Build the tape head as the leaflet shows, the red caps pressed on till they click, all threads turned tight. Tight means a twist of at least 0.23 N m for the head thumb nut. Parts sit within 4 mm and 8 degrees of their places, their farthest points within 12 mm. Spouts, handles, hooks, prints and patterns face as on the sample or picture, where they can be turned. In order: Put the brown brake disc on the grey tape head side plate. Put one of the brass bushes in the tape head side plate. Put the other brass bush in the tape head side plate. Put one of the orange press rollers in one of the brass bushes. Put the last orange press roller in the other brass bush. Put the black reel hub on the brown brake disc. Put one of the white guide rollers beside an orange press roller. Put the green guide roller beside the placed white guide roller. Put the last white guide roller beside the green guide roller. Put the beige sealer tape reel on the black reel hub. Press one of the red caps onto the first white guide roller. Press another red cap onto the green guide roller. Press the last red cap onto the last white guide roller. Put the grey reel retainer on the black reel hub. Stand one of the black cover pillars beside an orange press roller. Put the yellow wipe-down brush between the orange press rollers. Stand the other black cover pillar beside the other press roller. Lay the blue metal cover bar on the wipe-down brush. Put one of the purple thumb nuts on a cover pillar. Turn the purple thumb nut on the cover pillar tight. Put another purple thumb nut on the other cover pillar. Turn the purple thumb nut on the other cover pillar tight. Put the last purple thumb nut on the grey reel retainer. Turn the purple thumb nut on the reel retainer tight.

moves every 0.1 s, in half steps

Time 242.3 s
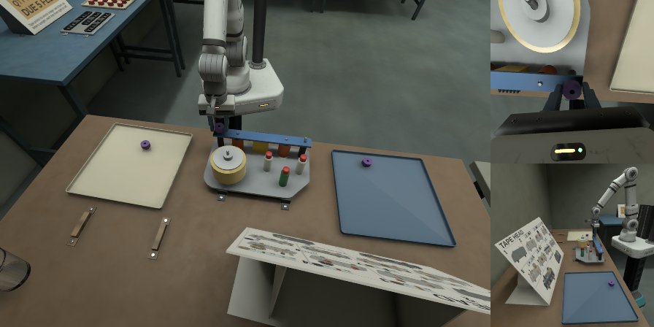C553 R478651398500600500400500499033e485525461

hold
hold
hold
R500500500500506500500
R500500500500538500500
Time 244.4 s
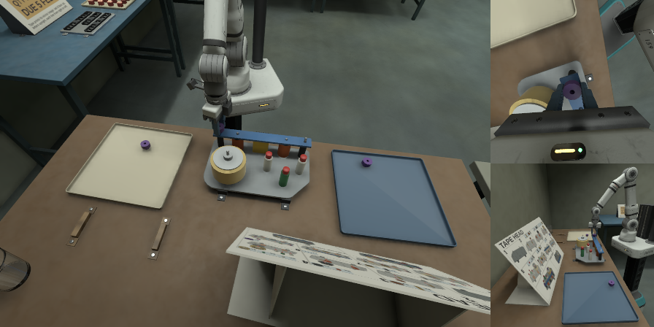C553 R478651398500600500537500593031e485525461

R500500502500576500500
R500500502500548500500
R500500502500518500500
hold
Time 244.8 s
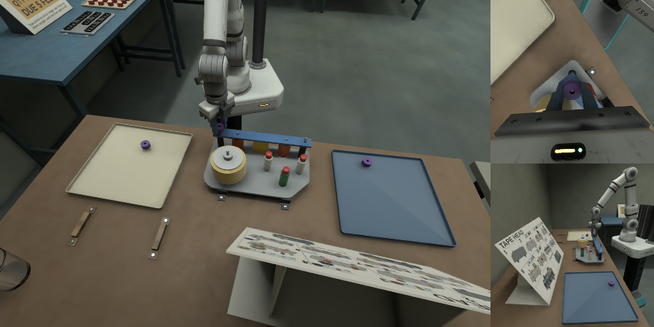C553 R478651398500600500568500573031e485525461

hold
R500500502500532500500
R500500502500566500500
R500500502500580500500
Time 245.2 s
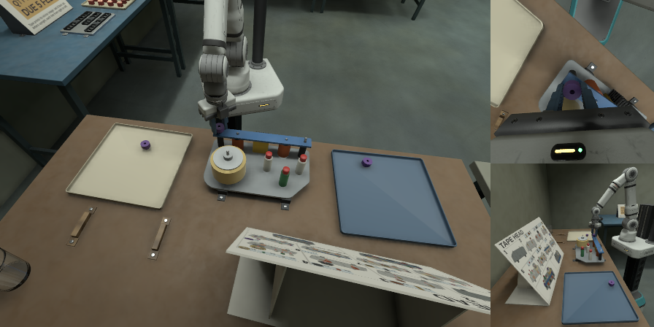C553 R478651398500600500583500556031e485525461

R500500502500576500500
R500500502500550500500
hold
hold
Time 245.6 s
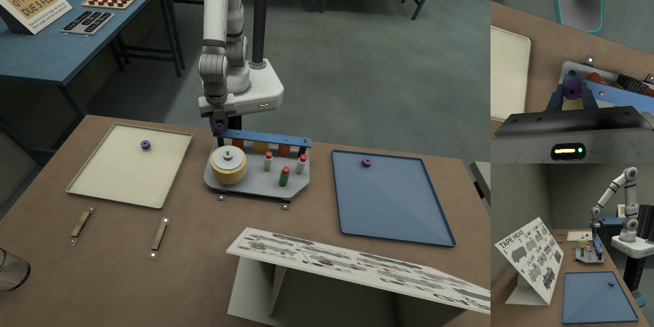C553 R478652398500600500598500522031e485525460

hold
R500500502500500500510
R500500502500500500509
hold
hold
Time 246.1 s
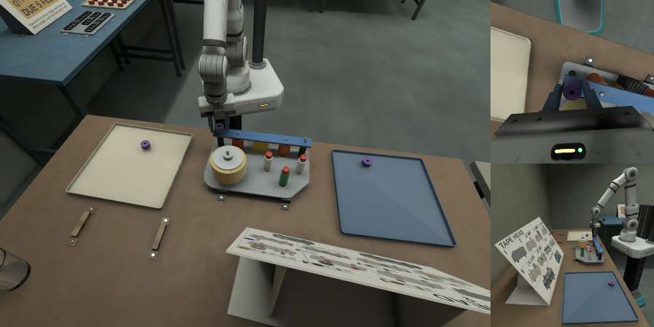C553 R478652399500600500598500522040e485525460

R500498498500476500500
R500498498500436500500
R500500500500406500500
R500500502500398500500
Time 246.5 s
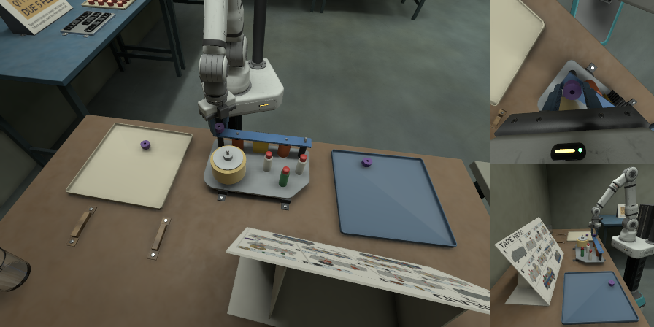C553 R478651398500600500576500565040e485525461

R500500500500398500500
R500500500500396500500
R500500500500396500500
R500500500500396500500
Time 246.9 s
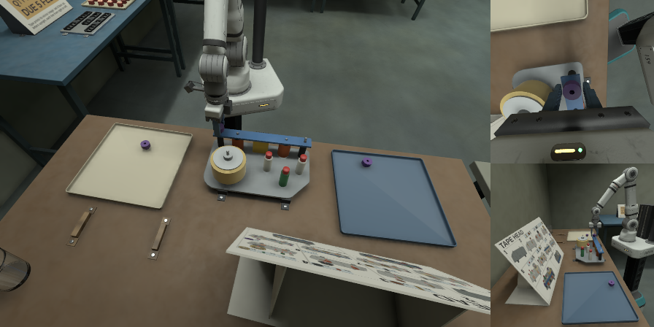C553 R478652398499600500519500598040e485525461

R500500500500396500500
R500500500500396500500
R500500500500420500500
R500498500500460500500
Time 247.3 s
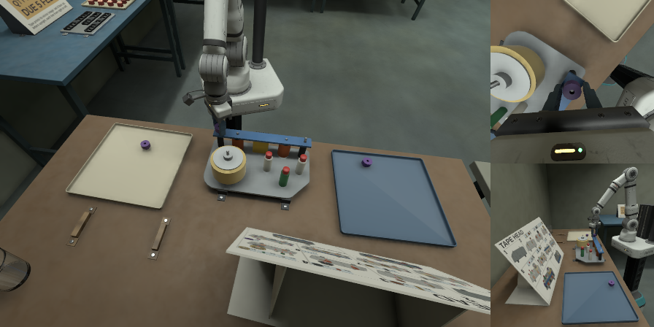C553 R478652398499600500449500586040e485525461

hold
hold
R500500500500500500487
hold
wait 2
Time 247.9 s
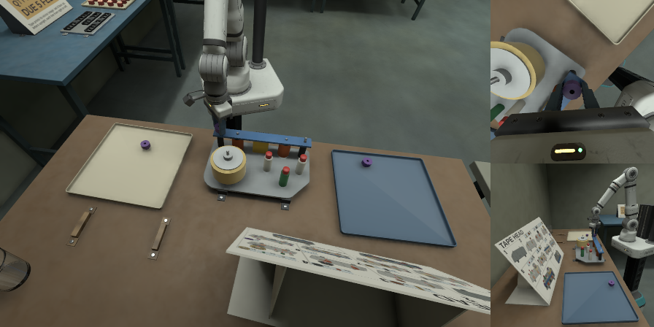C553 R478651398500600500447500585034e485525461

hold
hold
R498500500500506500494
R498500500500534500500
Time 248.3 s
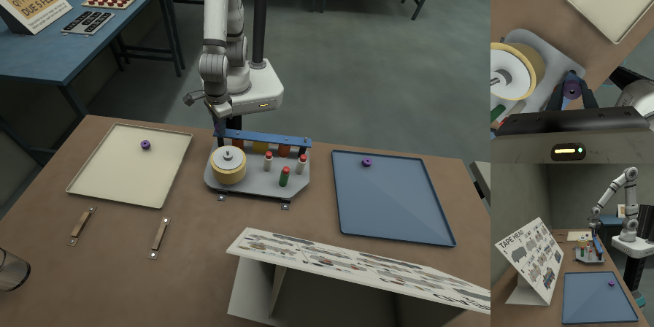C553 R478651398500600500451500587032e485525461

R498500500500564500500
R498500500500580500500
R498500500500576500500
R498500500500548500500
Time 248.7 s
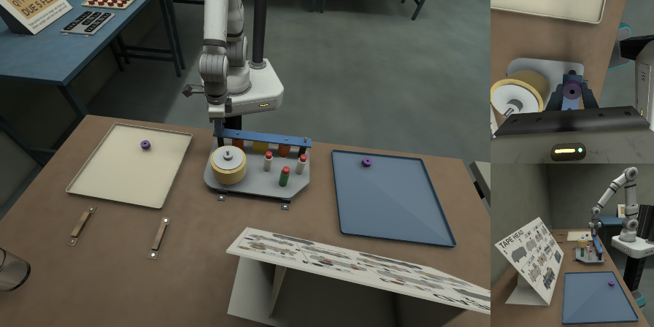C553 R478651398499600500500500600032e485525461

R498500500500520500500
hold
hold
R498500500500534500500
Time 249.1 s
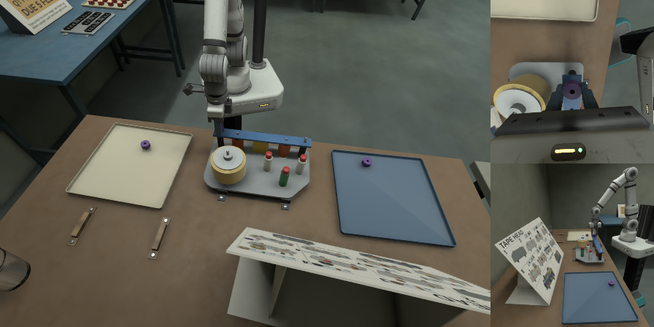C553 R478651398499600500507500600032e485525461

R498500500500566500500
R498500501500580500500
R498500501500576500500
R500500502500550500500
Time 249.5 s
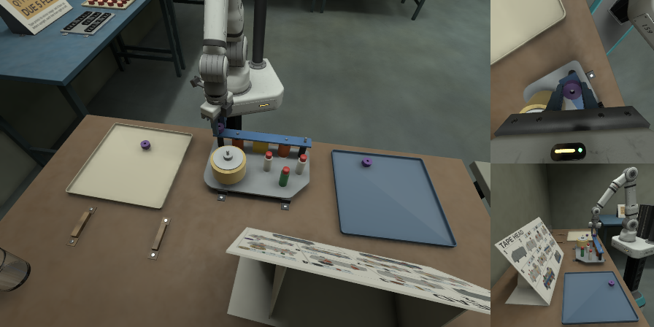C553 R478651398499600500557500582032e485525461

hold
hold
hold
R500500502500534500500
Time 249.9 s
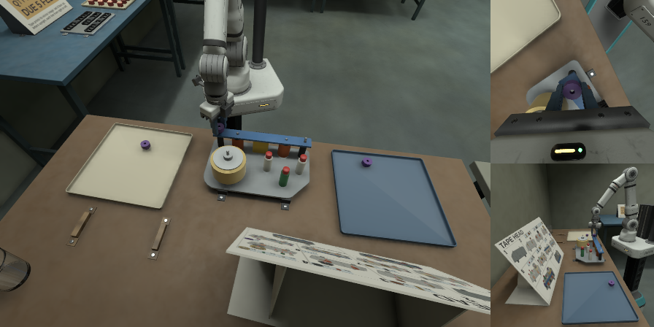C553 R478651398499600500562500579032e485525461

R500500502500568500500
R500500502500582500500
R500500502500576500500
R500500502500550500500
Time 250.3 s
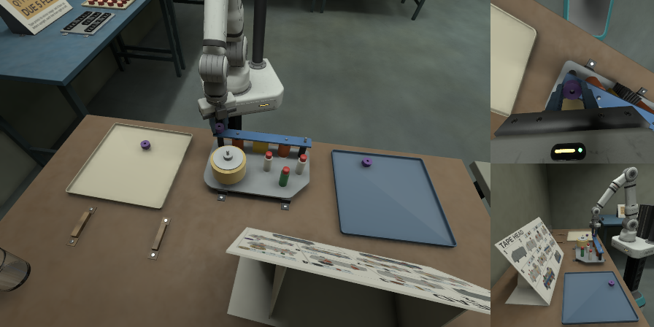C553 R478652398499600500591500541032e485525460

hold
hold
hold
R500500502500502500510
R500500502500502500509
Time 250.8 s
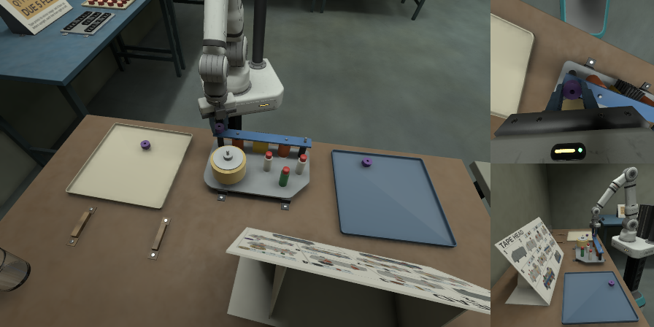C553 R478652398499600500594500533032e485525460

hold
hold
hold
hold
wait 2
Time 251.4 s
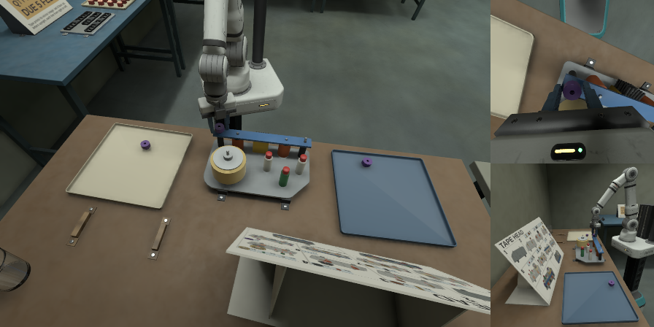C553 R478652399499600500595501532041e485525460

R500484500
R498466500
R494448501500490500500
R487442501500476500500
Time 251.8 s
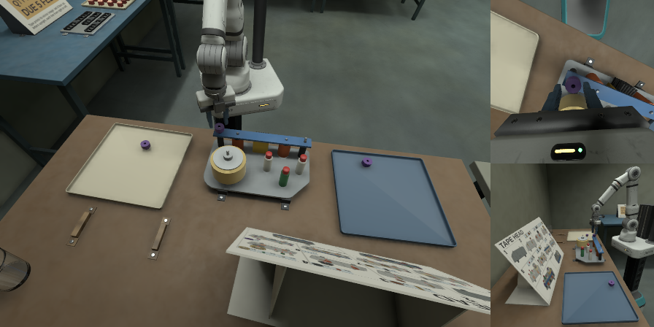C553 R478644398499600500593501537041e485524466

R476456498500454500500
R465476500500434500508
R459492499500424500500
R457500500500422500500
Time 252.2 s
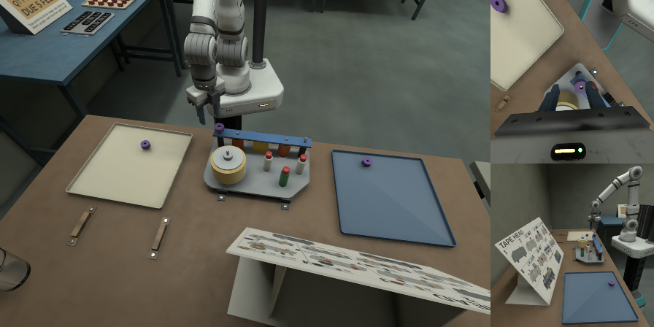C553 R470639398500600500565501576049e485523470

R458506503500420500500
R459508501500420500500
R459510501500422500500
R459512501500422500500
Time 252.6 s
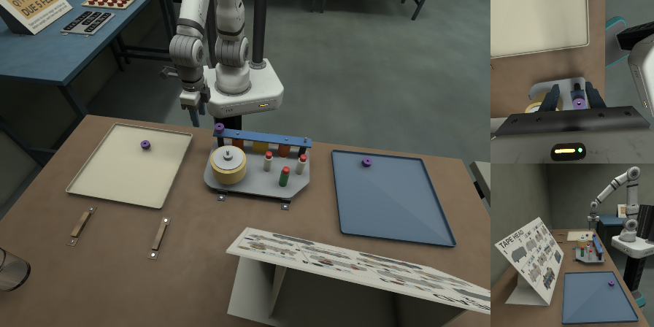C553 R461641399500600500513500599049e483524468

R459512501500422500500
R459514501500422502500
R459514501500422502500
R459514501500420500500
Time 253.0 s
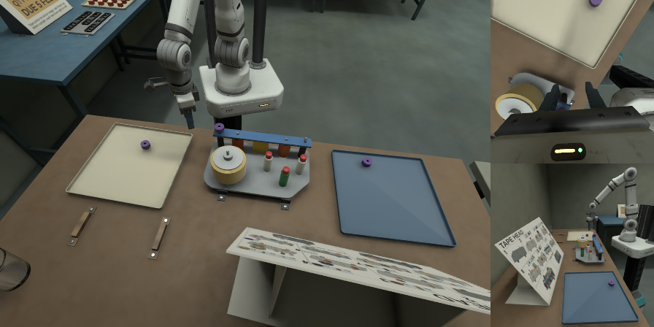C553 R454643399500600500464500593049e480524464

R459516501500420500500
R459516501500422500500
R458514503500422502500
R459514501500422502500
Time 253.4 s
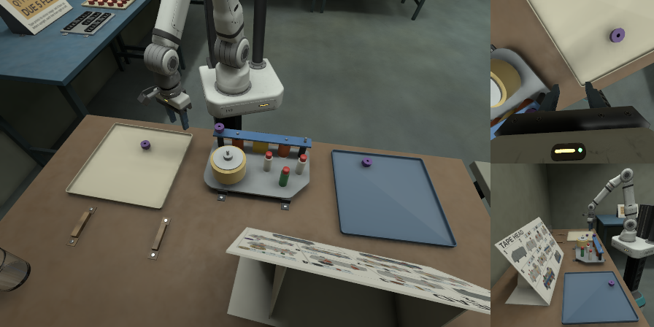C553 R444647399500600500415500552049e476525460

R459516501500422500500
R459516501500422500500
R458514503500422502500
R460514503500420502500
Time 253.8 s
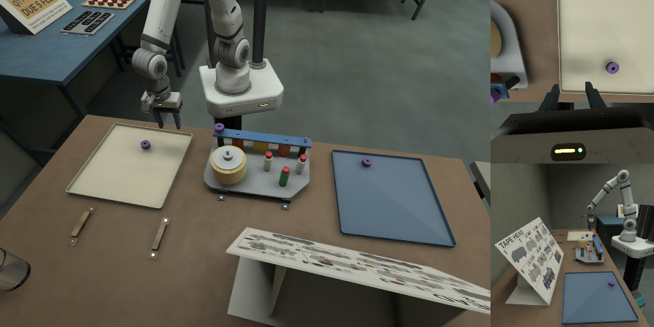C553 R435650399500600500400500498049e471527456

R459516501500420500500
R459516501500422500500
R459516501500422502500
R461516501500422502500
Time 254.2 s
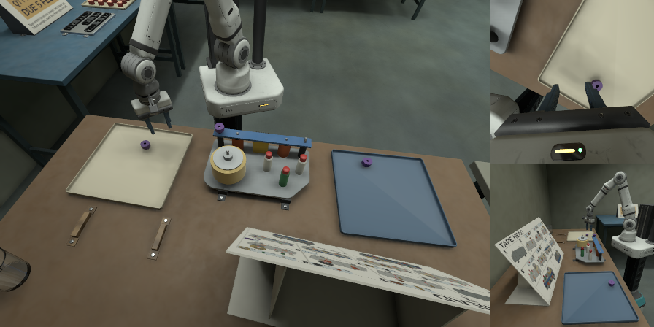C553 R426654400500600500418500443049e466529452

R459516501500422500500
R457518500500422500500
R459520501500422500500
R461520501500422502500
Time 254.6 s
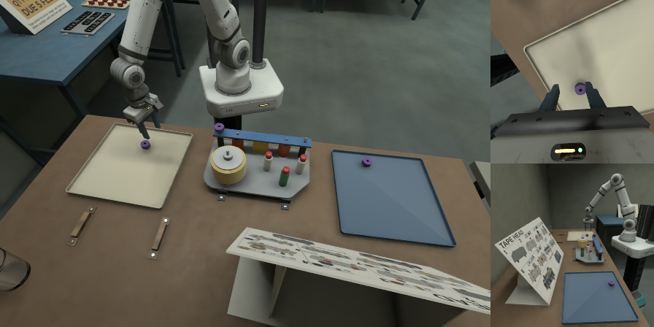C553 R418658400500600500461501408049e460532448

R461522501500422502500
R459526501500422500500
R461532501500426500500
R465538502498432500500
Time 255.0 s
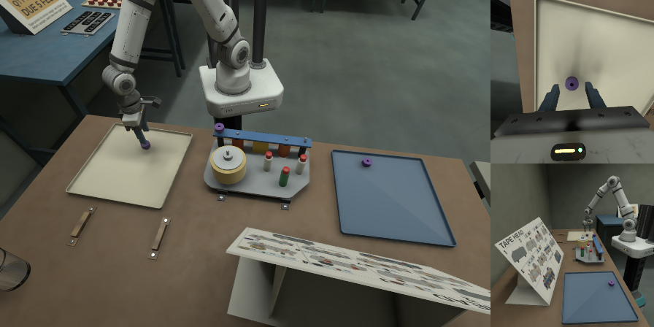C553 R410663400500600501510501400049e453536445

R477532501498454501500
R489524502500478502500
R498514501500492500500
R500504500
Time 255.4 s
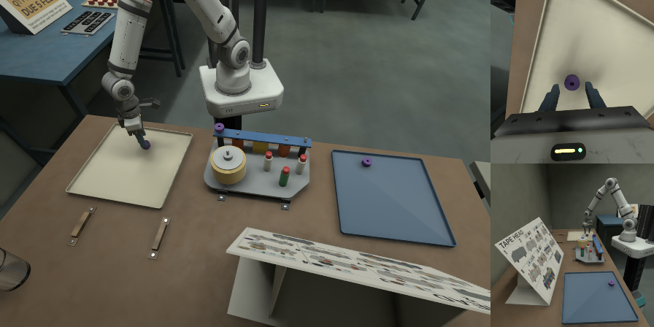C553 R407668400500600500532500405049e448539442

R500500500500500500500
hold
hold
R500510500
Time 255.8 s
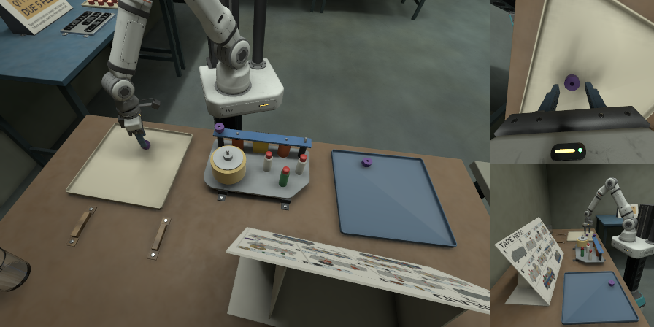C553 R407669400500600500532500405049e448539442

R500520500
R500530500
R500532500
R500526500
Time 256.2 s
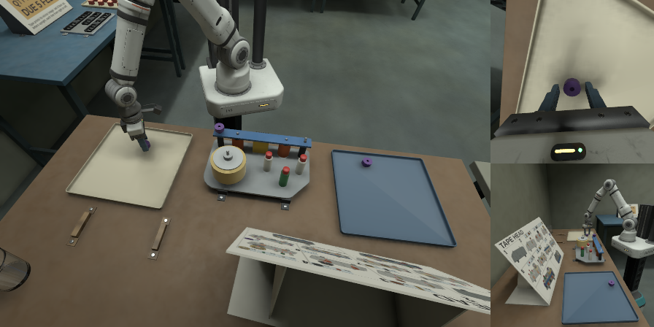C553 R407675400500600500532500405049e446541439

R500518500
R500508500
hold
hold
R500500500500500502460
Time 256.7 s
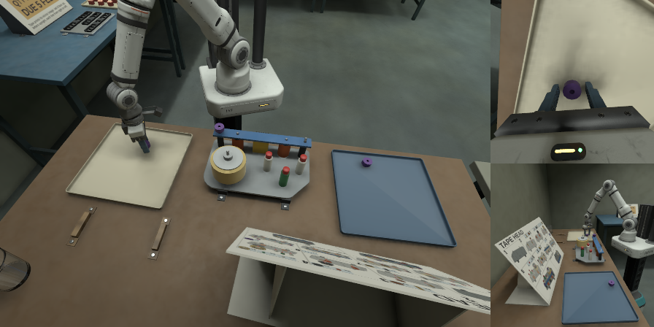C553 R407676400500600500532500405049e444542438

R500500500500500502460
R500500500500500500460
R500500500500500500460
R500500500500500500464
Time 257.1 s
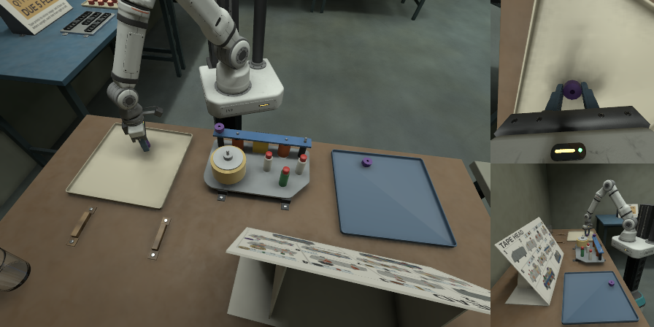C553 R407676400499600500532500405033e444542438

R500500500
hold
hold
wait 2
R500484500
